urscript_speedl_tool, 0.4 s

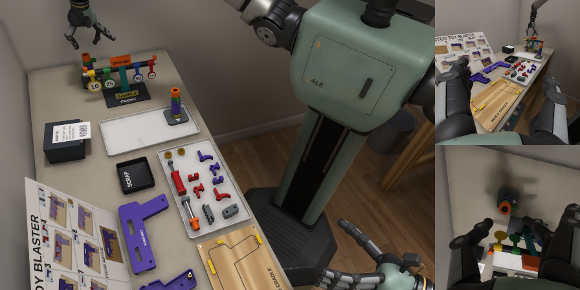R -434 708 1081, -12 99 7, 78 5 63, 52, tips 0 -35 145, 23 98 134, 0 34 147, -23 98 133. L 295 650 288, -86 7 51, 51 10 85, 126, tips 0 76 145, 23 -74 147, 0 -74 147, -23 -74 147. Base. Camera 893, 5 75 65, 100 -7 0

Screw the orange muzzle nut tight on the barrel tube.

speedl(in_tool([-0.039, 0.032, -0.085, 0.26, 0.45, 0.03]), a=5) # right
rq_move(149) # right
set_thumb([0.000, 0.000, 0.000]) # right
set_index([0.000, 0.005, -0.006]) # right
set_middle([0.000, 0.000, 0.000]) # right
set_ring([0.000, -0.005, 0.006]) # right
speedl(in_tool([0.000, 0.000, 0.000, 0.00, 0.00, 0.00]), a=5) # left
rq_move(0) # left
set_thumb([0.000, 0.000, 0.000]) # left
set_index([0.000, 0.000, 0.000]) # left
set_middle([0.000, 0.000, 0.000]) # left
set_ring([0.000, 0.000, 0.000]) # left
set_base([0.000, 0.000, 0.000])
